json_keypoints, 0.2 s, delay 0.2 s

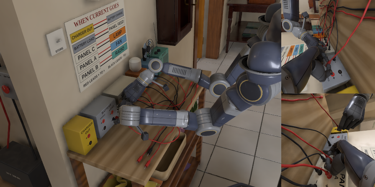R 642 58 58, 58 0 -82, 0 100 0, 1, tips 17 35 107, 18 57 108, 6 45 62, -10 43 55, -22 42 50. L 604 197 88, 77 -4 -63, 5 100 0, 1, tips 18 -35 107, 19 -58 108, 6 -45 62, -11 -44 55, -22 -42 50. Base. Camera 61 919 757, 43 -74 -52, -88 -46 -7
{"right": {"points": [573.1, 58.6, 156.0, 642.2, 47.3, 57.9, 642.3, 68.8, 57.8], "thumb": [16.8, 34.7, 106.5], "index": [18.3, 57.4, 108.4], "middle": [6.4, 45.1, 61.6], "ring": [-9.8, 43.2, 54.8], "little": [-22.0, 42.0, 49.9]}, "left": {"points": [511.0, 201.4, 163.6, 604.2, 207.7, 87.6, 603.2, 186.3, 87.5], "thumb": [17.8, -34.9, 106.5], "index": [18.7, -57.6, 108.1], "middle": [6.2, -45.1, 62.2], "ring": [-10.6, -43.7, 55.3], "little": [-22.0, -42.0, 50.3]}, "base": [0.0, 0.0, 0.000]}

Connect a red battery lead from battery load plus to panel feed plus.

{"right": {"points": [576.6, 59.6, 157.6, 646.1, 49.0, 59.9, 646.2, 69.0, 59.8], "thumb": [18.6, 45.3, 100.2], "index": [20.5, 48.7, 102.9], "middle": [6.4, 45.1, 62.0], "ring": [-10.0, 43.4, 55.3], "little": [-21.7, 42.1, 49.9]}, "left": {"points": [510.8, 201.5, 163.7, 604.0, 207.1, 87.7, 603.0, 187.0, 87.6], "thumb": [18.7, -44.6, 101.6], "index": [20.4, -47.3, 102.2], "middle": [6.2, -45.1, 62.1], "ring": [-10.8, -44.0, 54.9], "little": [-21.5, -42.0, 50.3]}, "base": [0.1, 0.0, 0.000]}
